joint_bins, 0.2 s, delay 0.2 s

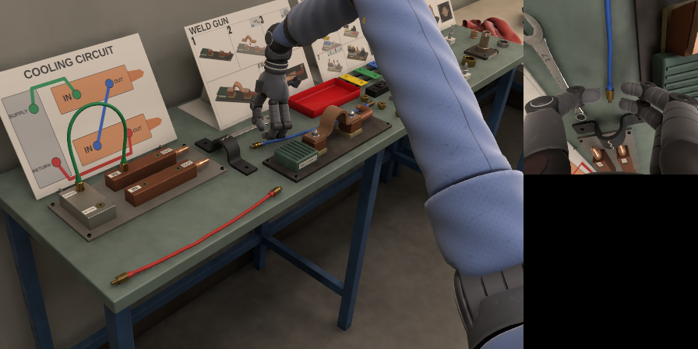R joints -32 130 -54 69 18 57 2, 474 -1063 41, 8 11 -99, -57 82 5, 28, tips 0 -26 159, 15 24 160, -15 24 160. Torso joints 582. Base. Camera 362 337 856, 7 -83 -56, -99 -11 5

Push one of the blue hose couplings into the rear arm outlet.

125 127 130 130 127 123 126 46 128 128 128 128 128 128 128 128 128 128 128 128 128
